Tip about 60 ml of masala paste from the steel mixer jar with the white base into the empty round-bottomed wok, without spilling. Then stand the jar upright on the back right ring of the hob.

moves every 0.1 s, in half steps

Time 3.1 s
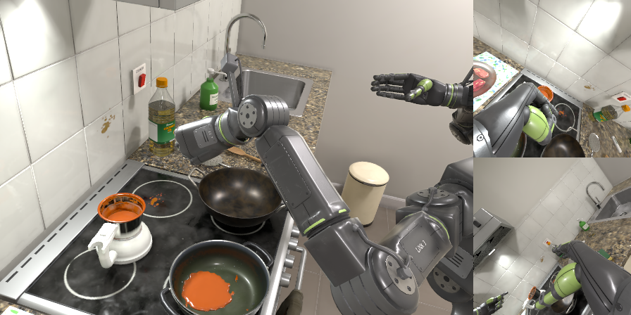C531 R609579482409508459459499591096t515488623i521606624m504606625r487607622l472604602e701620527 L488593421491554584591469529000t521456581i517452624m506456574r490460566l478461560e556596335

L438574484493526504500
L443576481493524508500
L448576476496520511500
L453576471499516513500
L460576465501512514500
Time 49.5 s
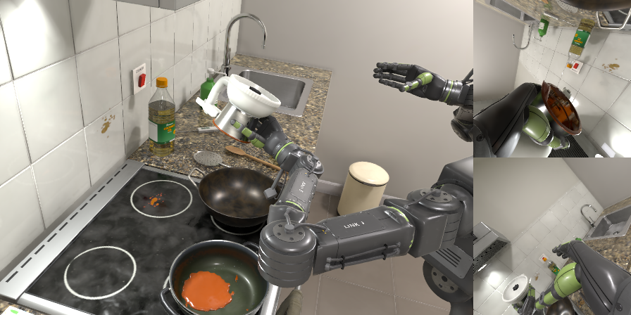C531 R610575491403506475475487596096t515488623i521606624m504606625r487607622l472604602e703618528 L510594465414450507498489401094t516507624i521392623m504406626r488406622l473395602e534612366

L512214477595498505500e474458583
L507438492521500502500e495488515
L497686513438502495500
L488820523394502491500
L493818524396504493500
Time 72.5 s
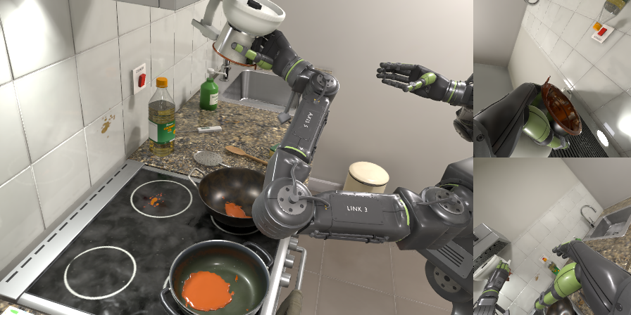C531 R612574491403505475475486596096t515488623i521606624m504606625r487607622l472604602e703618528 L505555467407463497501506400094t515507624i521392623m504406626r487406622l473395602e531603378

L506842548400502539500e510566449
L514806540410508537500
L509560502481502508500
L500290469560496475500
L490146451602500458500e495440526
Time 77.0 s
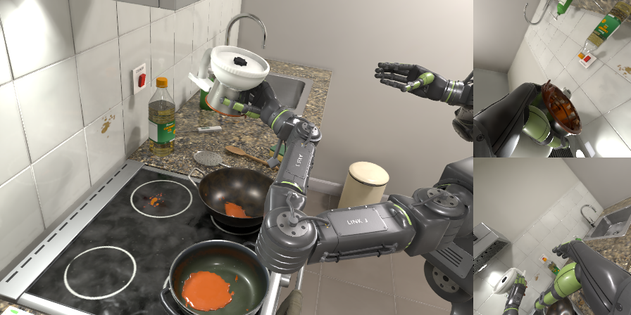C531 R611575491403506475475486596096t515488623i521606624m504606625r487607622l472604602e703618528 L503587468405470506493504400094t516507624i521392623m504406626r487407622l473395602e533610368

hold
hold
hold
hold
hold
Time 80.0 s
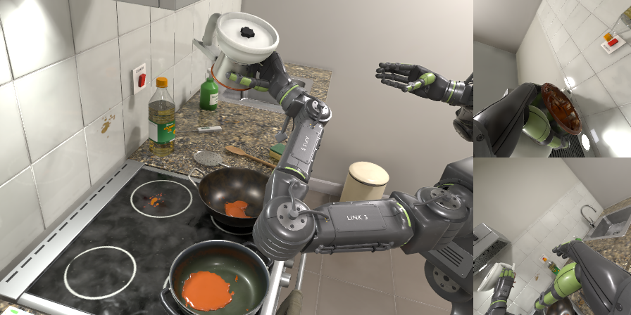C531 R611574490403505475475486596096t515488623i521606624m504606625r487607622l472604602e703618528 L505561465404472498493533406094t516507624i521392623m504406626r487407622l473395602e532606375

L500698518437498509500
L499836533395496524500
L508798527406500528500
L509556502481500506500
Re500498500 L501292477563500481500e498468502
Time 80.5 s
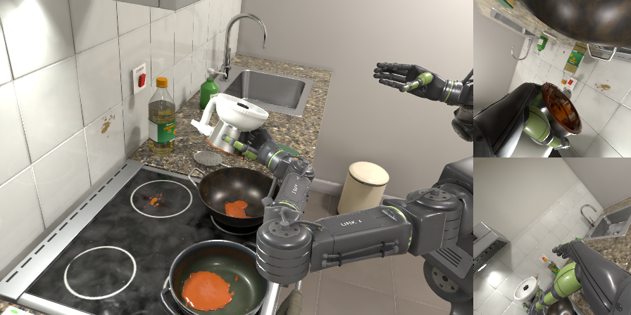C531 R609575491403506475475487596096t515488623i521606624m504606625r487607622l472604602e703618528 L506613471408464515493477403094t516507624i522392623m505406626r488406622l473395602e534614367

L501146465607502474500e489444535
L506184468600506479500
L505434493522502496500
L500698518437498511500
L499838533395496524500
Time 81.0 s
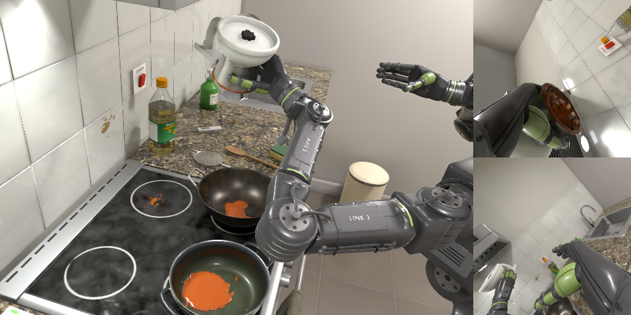C531 R611575491403505475475487596096t515488623i521606624m504606625r487607622l472604602e703618528 L506579467405469503493513401094t516507624i521392623m504406626r487407622l473395602e533609370

L508802527406500528500
L509558504481500506500
Re500498500 L501290477561500481500e499468504
L501152465605502474500e489446535
L506186468598506480500
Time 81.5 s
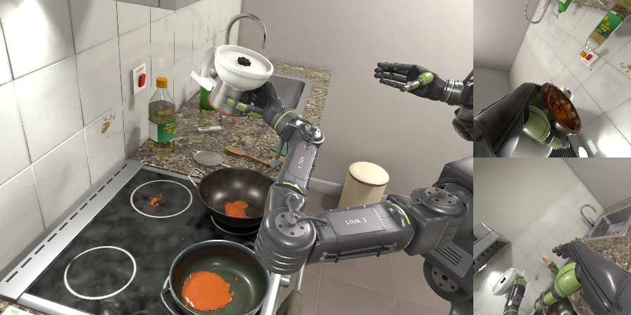C531 R610575491403506475475487596096t515488623i521606624m504606625r487607622l472604602e704618528 L505586468406467505493505400094t516507624i521392623m505406626r488407622l473395602e533608370

L505432493521502494500
L500698518437498511500
L499834535397496524500
L508804529406500528500
L509556502481502506500
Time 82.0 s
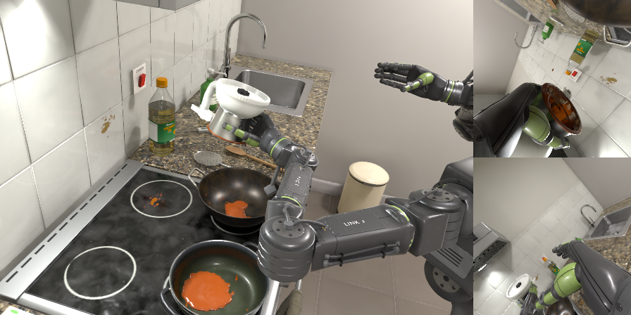C531 R610575491403506475475487596096t515488623i521606624m504606625r487607622l472604602e703618528 L506614470408463516493476403093t516507624i521392623m504406626r488407622l473395602e534614367

Re498500500 L501288475561500481500e498466502
L501148465597500474500e489442535
L506178470585506478500
L507414492515502501500
L504696522435496522500
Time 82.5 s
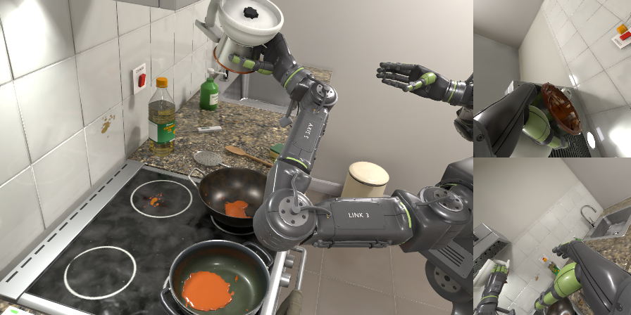C531 R612574491403505475475486596096t515488623i521606624m504606625r487607622l472604602e703618528 L506561465405470500492524403093t516507624i520392623m504406626r487407622l473395602e532605373

L504836538396494532500
L511826534399498533500
L515700521437500521500e495528513
L512566508477500509500e496508511
L508496500e499498504
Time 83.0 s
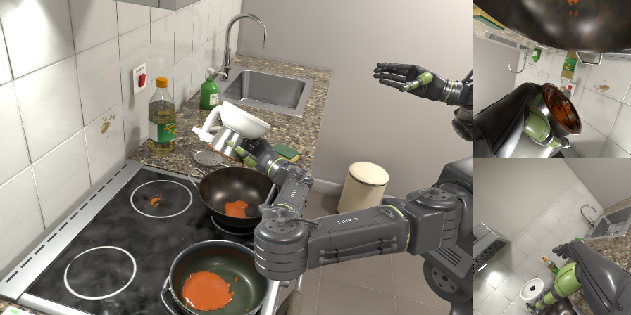C531 R610575491403506475475487596096t515488623i521606624m504606625r487607622l472604602e703618528 L507624473413457524496457410093t516507624i521392623m504406626r488406622l473395602e533615370

L505492497e500498498
Le500498500
hold
hold
hold
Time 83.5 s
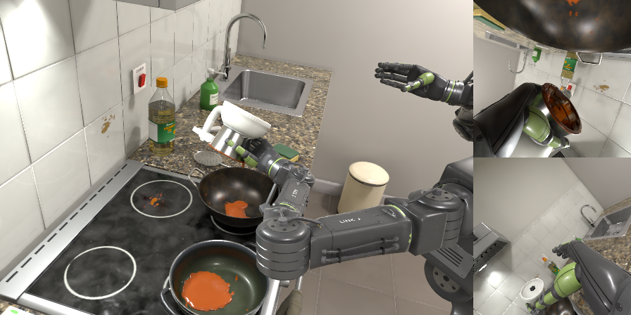C531 R610575491403506475475486596096t515488623i521606624m504606625r487607622l472604602e703618528 L508624473413458524496457410093t516507624i521392623m504406626r488406622l473395602e533615369

hold
hold
hold
hold
hold
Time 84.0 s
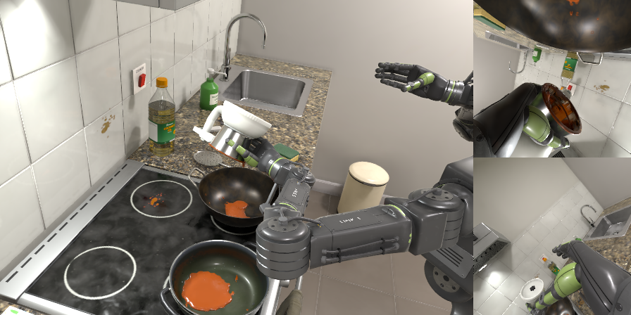C531 R611575491403506475475486596096t515488623i521606624m504606625r487607622l472604602e703618528 L508623473413458524496457410093t516507624i521392623m504406626r488406622l473395602e533615370

hold
hold
hold
hold
hold
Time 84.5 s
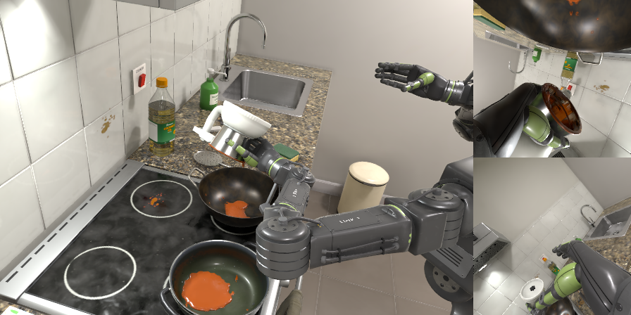C531 R611575491403506475475486596096t515488623i521606624m504606625r487607622l472604602e703618528 L508623473412458524496457410093t516507624i521392623m504406626r488406622l473395602e533615370

hold
hold
hold
hold
hold
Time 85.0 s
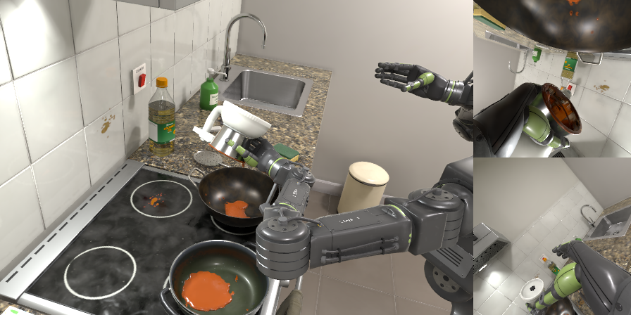C531 R611575491403506475475486596096t515488623i521606624m504606625r487607622l472604602e703618528 L508623473412458524496457410093t516507624i521392623m504406626r488406622l473395602e533615370

hold
hold
hold
hold
hold
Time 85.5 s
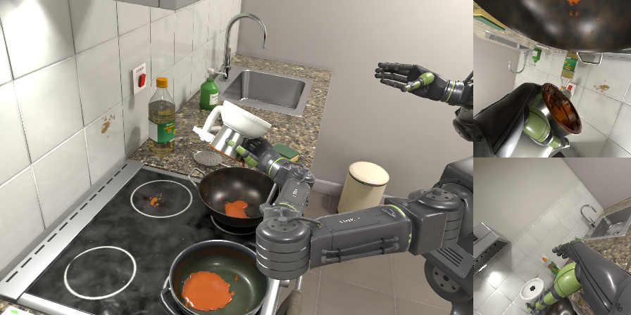C531 R611575491403506475475486596096t515488623i521606624m504606625r487607622l472604602e703618528 L508623473412458524496457410093t516507624i521392623m504406626r488406622l473395602e533615370

hold
hold
hold
L496350482546500484500
L491204465586500472500
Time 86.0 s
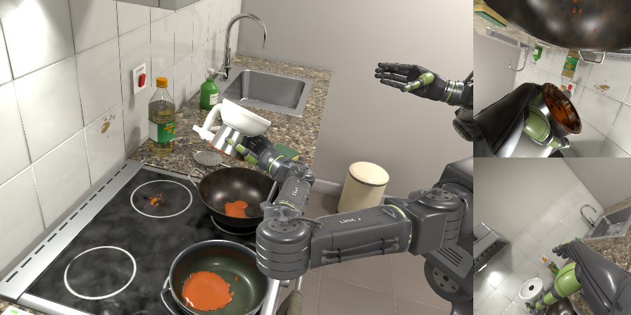C531 R610575491403506475475487596096t515488623i521606624m504606625r487607622l472604602e703618528 L508622473412459523495459409093t516507624i521392623m505406626r488406622l473395602e533614368

L497132458585496476500e492442532
L508190472551492489500e482434579
L519430502486486513500e492476539
L521698534427484534500e502536479
L514834548399496544500e510562459
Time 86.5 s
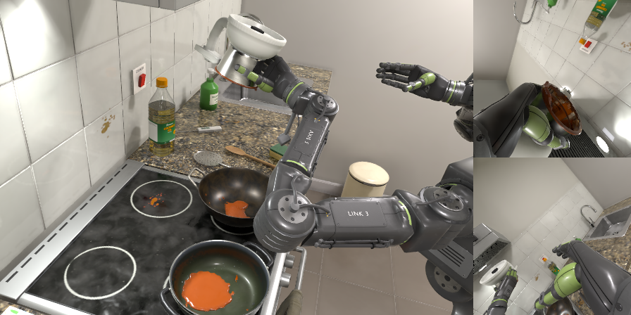C531 R611575491403505475475486596096t515488623i521606624m504606625r487607622l472604602e703618528 L508568468409459501502493400093t516507624i521392623m504406626r487407622l473395602e532607374

L512798538409510535500
L507558503481504506500
L499292467561492479500
L495156454600498461500e493442534
L491196459595512458500e491440545
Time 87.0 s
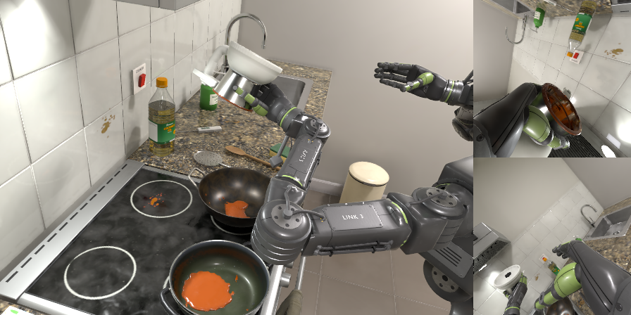C531 R610575491403506475475486596096t515488623i521606624m504606625r487607622l472604602e703618528 L508584470413452507505476403093t516507624i521392623m504406626r488406622l473395602e532607374

L490432482546516474500e501494487
L491706514481514498500e516546429
L495842536430508517500
L509810533419504525500
L509562504483500506500
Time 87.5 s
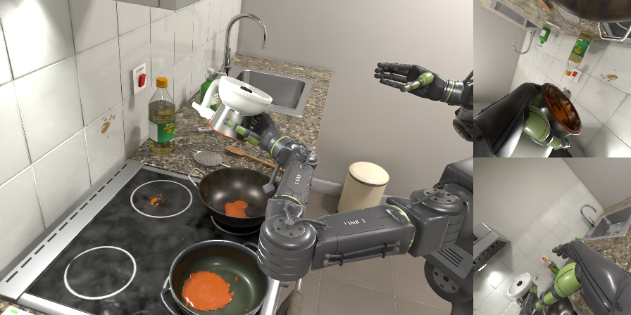C531 R610575491403506475475486596096t515488623i521606624m504606625r487607622l472604602e703618528 L506606471409461516494476403093t516507624i521392623m504406626r487406622l473395602e534613368

L501290475561500481500
L498152462604504468500e492450530
L503194465596508470500e484446561
L502436489528504488500
L499700516451498508500
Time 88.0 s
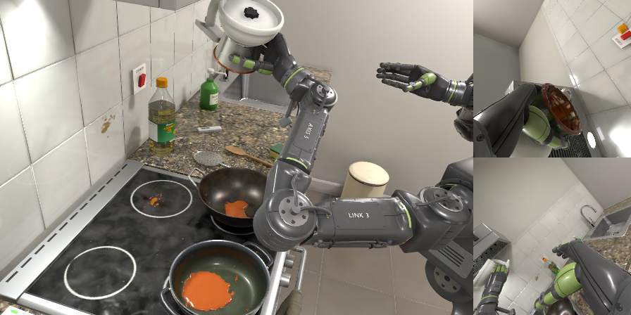C531 R612574491403505475475486596096t515488623i521606624m504606625r487607622l472604602e703618528 L506562465404471500492526404093t516507624i520392623m504406626r487407622l473395602e532606373

L499838533407496524500
L508802529410500527500
L509558502483500506500
Re500498500 L503290475561498481500e499468504
L500146463605502474500e489446537
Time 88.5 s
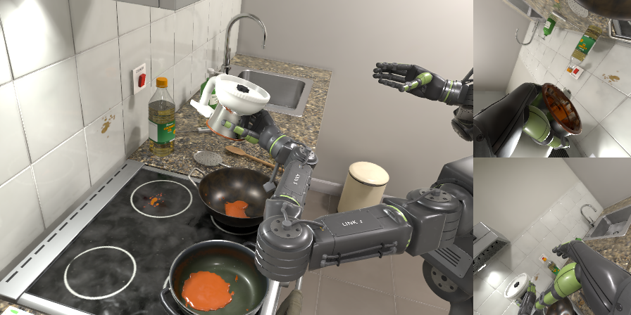C531 R610575491403506475475487596096t515488623i521606624m504606625r487607622l472604602e703618528 L505595469406466508493495400093t516507624i521392623m505406626r488406622l473395602e534611367

L506190470598506480500e482450569
L505430493522502496500
L502694518437498511500
L499834533397496524500
L506800527408500527500
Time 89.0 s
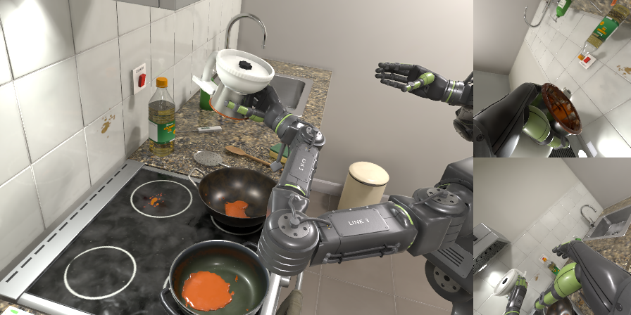C531 R611575491403506475475487596096t515488623i521606624m504606625r487607622l472604602e703618528 L506589468406468506493502400093t516507624i521392623m504406626r487407622l473395602e534612367

L507554503481500506500
Re500498500 L503292477561500481500e499468504
L503150465605502474500e489446535
L506186470598506480500
L505436493522502496500
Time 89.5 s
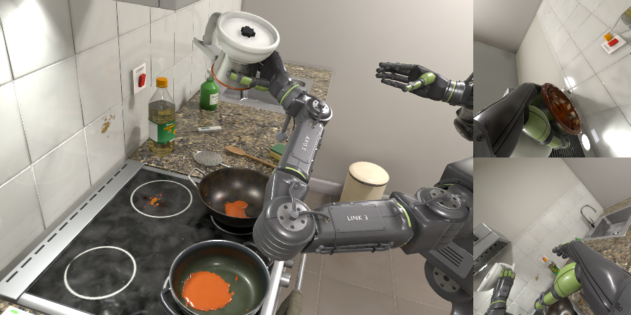C531 R611574490403505475475486596096t515488623i521606624m504606625r487607622l472604602e704617528 L505561465404472498493533406093t517507624i521392623m504406626r487407622l473395602e532606375

L500698518437498511500
L499838533395496524500
L508802527406500528500
L509558502481500506500
Re500498500 L501288477563498481500e497468505
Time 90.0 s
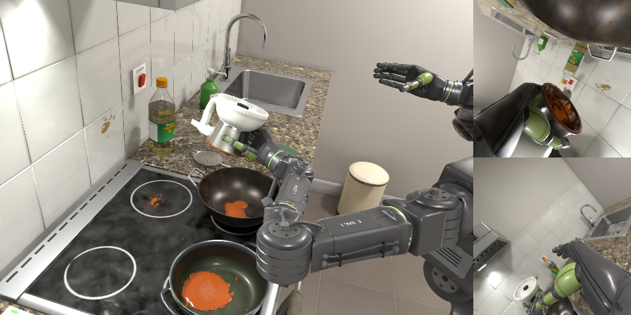C531 R609575491403506475475487596096t515488623i521606624m504606625r487607622l472604602e703618528 L505613470408463515493478403093t517507624i522392623m505406626r488406622l474395602e534614367

Re496506499 L501152467605502474500e489448537
L506186470598506480500e481450567
L505432493522502496500e495490515
L501696516437498511500e513532446
L501836533397496524500e517548443
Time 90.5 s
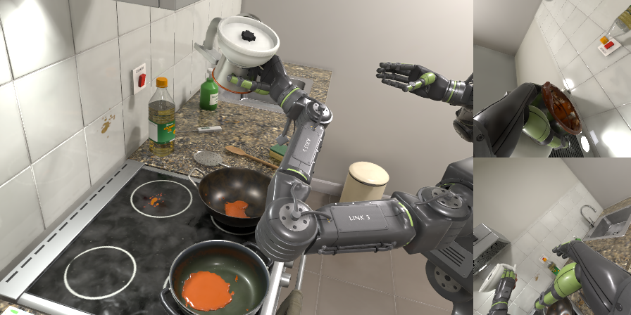C531 R611575491403505475475487596096t515488623i521606624m504606625r487607622l472604602e703618528 L506579467405469503493513401093t516507624i520392623m504406626r487407622l473395602e533609369

L506800527408500527500
L507556505480502504500
L503312477555500480500
L506294470559498481500
L509418484
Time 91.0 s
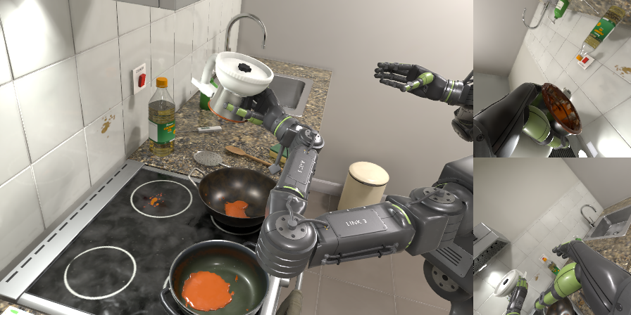C531 R611574491403505475475486596096t515488623i521606624m504606625r487607622l472604602e703618528 L506587467406468506493503400093t516507624i521392623m504406626r487407622l473395602e534610367

L500490500
hold
hold
L504496499
hold
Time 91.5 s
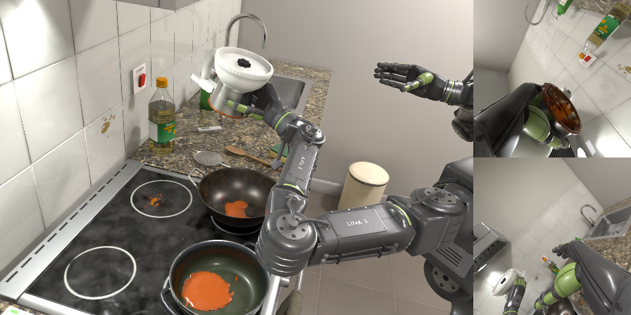C531 R610575491403506475475487596096t515488623i521606624m504606625r487607622l472604602e703618528 L505587467405469506493504400093t517507624i521392623m504406626r487407622l473395602e534610368

hold
hold
hold
hold
hold
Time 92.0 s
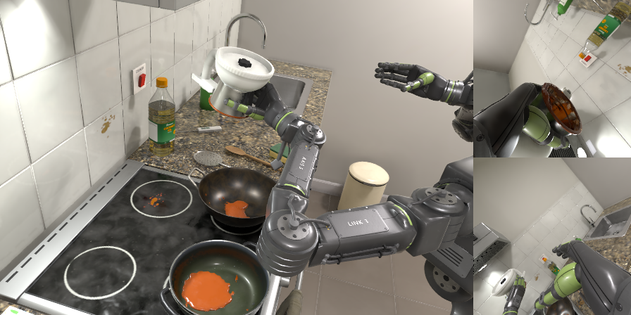C531 R610575491403506475475486596096t515488623i521606624m504606625r487607622l472604602e703618528 L505587467405469506493504400093t517507624i521392623m504406626r487407622l473395602e534610367

hold
hold
hold
hold
hold
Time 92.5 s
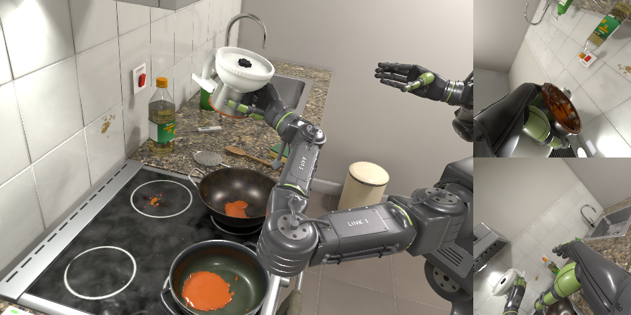C531 R610575491403506475475486596096t515488623i521606624m504606625r487607622l472604602e703618528 L505587467405469506493504400093t517507624i521392623m504406626r487407622l473395602e534610367

hold
hold
hold
Re500498500 L511350494509486506500e485468554
L519254492509474512500e478436601
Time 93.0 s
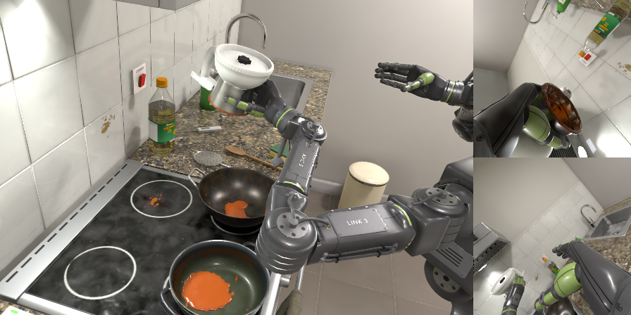C531 R610575491403506475475486596096t515488623i521606624m504606625r487607622l472604602e703618528 L505585467405469504494504400093t517507624i521392623m505406626r488407622l473395602e532608372

L528420506472482524500
L523686530427494530500
L509826543401506535500
L506800538410512531500e506548470
L503556504483504506500e503506493
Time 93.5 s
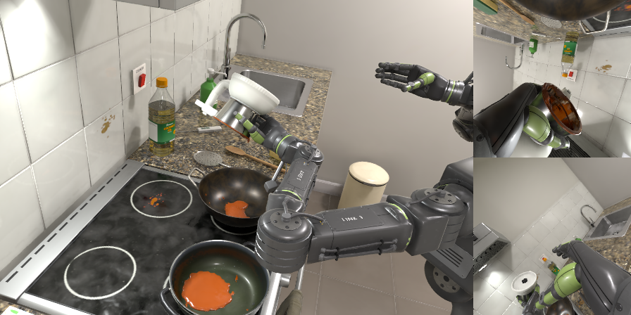C531 R611575491403506475475486596096t515488623i521606624m504606625r487607622l472604602e703618528 L510605473416449520505456410093t516507624i521392623m504406626r487406622l473395602e533613371

L500292469558490482500e497464513
L501152457579488475500e490436541
L507196466550496483500e492426559
L515438501488500511500
L514698540430500535500
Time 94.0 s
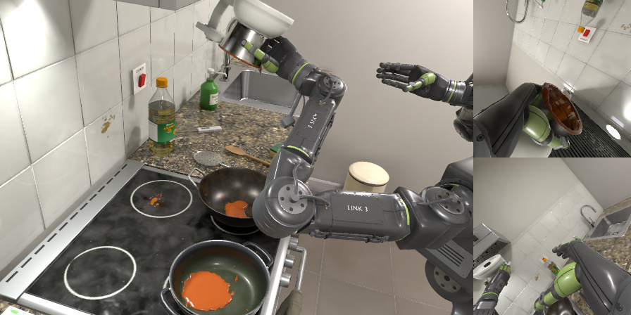C531 R612574491403505475475486596096t515488623i521606624m504606625r487607622l472604602e703618528 L510559468413451503508481402093t516507624i520392623m504406626r487407622l473395602e531602378

L512838559399504546500
L516800548410510539500e502552489
L509562506481504508500e501508494
L499292465559494478500e502460500
L498156449580492473500
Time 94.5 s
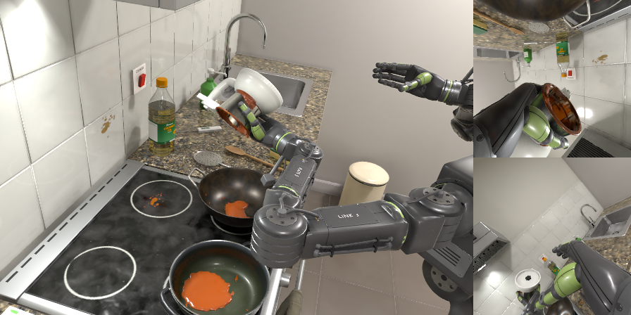C531 R609575491403506475475487596096t515488623i521606624m504606625r487607622l472604602e703618528 L511602476425441529514443419093t515507624i521392623m504405626r487406621l473394601e532610373

L506198458554494485500
L511444502488494509500
R496500503 L514698548429496531500e500540482
L516838568399502544500e499564476
L522796546412510541500e502554498
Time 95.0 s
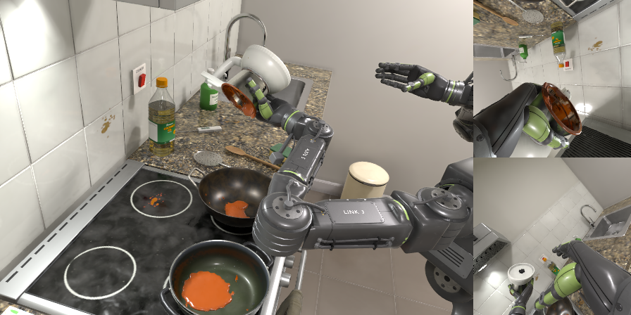C531 R611575491403506475475487596096t515488623i521606624m504606625r487607622l472604602e703618528 L513587477427438528520441422093t516507624i521392623m504406626r487406622l473395602e531610376

L511562504481504508500e501514496
L495290464560494475500e502464498
L492154444603494466500e498434519
L499198447595500474500
L501432487521500494500
